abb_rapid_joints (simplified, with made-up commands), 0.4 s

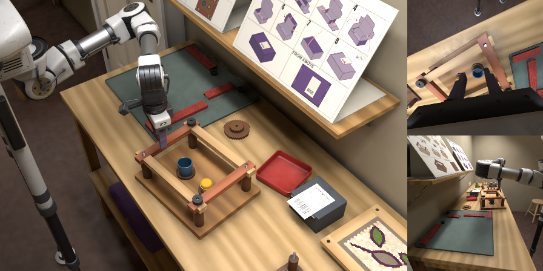R joints -5 100 78 120 76 95 73, 466 -338 1004, 0 -1 -100, 16 99 -1, 40. Torso joints 637. Base. Camera 49 -1279 2018, 37 61 -70, 83 -55 -4
MoveAbsJ [-5.2,99.6,78.0,120.2,75.8,95.0,72.6], v10, fine, tool0;
g_MoveTo 39.7;
Set_torso [637.3];
Set_base [0.0,0.0,0.0];

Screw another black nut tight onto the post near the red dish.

MoveAbsJ [-22.8,96.1,79.9,132.2,78.8,93.2,69.7], v300, fine, tool0;
Set_base [-0.2,0.0,0.0];
